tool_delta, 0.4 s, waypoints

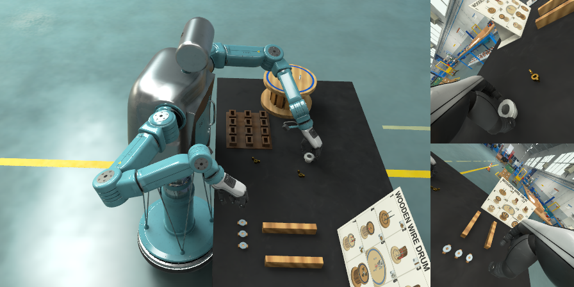R 82 1053 812, 1 100 0, 96 0 -28, 26, tips 16 18 124, 15 75 125, 6 43 74. L 445 1276 1256, 0 100 0, -74 0 67, 23, tips 15 -21 124, 15 -74 125, 7 -44 71. Base. Camera 2157, 2 69 72, 100 -2 0

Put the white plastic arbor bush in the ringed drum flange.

R500500500500500500499t500500500i500500500m500500500 L500500451500500500485t501487498i502514498m500500495 B500500500
